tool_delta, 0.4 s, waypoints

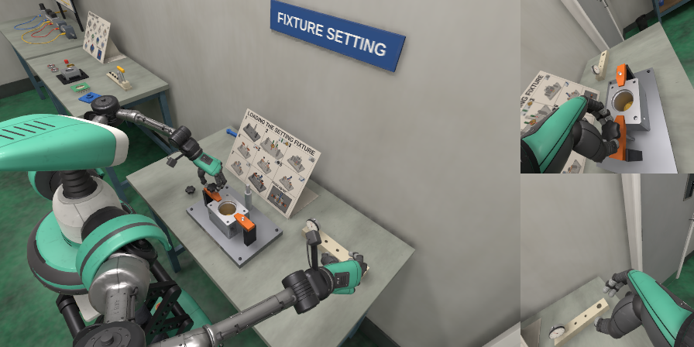R 202 676 412, 10 64 76, 99 -1 -12, 44, tips 15 17 124, 24 76 125, 7 77 125, -10 40 66, -21 39 59. L -179 807 790, 0 100 1, -95 -1 30, 31, tips 16 -23 125, 24 -69 126, 6 -69 126, -10 -42 56, -22 -42 51. Base. Camera 963, 0 68 73, 100 0 0

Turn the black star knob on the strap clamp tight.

R500500501500500500501t500501500i500500501m500500500r500500500l500500500 L501500501501500593486t500483495i499509498m500509497r501501501l500500500 B500500501
